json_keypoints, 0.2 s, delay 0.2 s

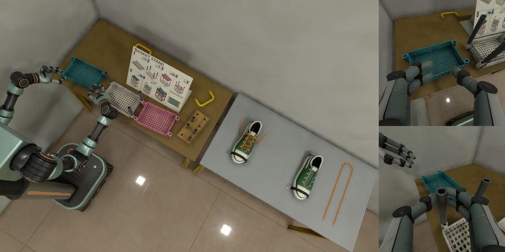R 552 -29 188, 39 85 -36, 91 -42 1, 12, tips 0 -15 144, 12 14 146, -12 15 146. L 519 182 191, 72 -26 -64, -34 -94 0, 34, tips 0 26 145, 12 -25 146, -12 -25 147. Base. Camera 223 -735 1607, 29 6 -96, 50 -86 9
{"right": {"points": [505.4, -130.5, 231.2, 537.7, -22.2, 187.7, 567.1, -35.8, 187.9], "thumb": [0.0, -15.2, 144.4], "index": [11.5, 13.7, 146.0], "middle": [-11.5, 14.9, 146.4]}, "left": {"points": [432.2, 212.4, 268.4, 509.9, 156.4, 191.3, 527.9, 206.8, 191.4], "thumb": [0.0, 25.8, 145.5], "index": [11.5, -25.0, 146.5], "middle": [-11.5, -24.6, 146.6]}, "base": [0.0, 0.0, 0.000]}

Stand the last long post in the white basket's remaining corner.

{"right": {"points": [508.4, -129.2, 219.1, 546.3, -23.5, 175.7, 564.8, -32.0, 175.8], "thumb": [0.0, 12.3, 129.0], "index": [11.5, -8.4, 135.5], "middle": [-11.5, -10.5, 133.9]}, "left": {"points": [432.3, 212.5, 268.3, 510.0, 156.6, 191.2, 528.0, 206.9, 191.4], "thumb": [0.0, 25.9, 145.5], "index": [11.5, -24.6, 146.4], "middle": [-11.5, -24.7, 146.5]}}
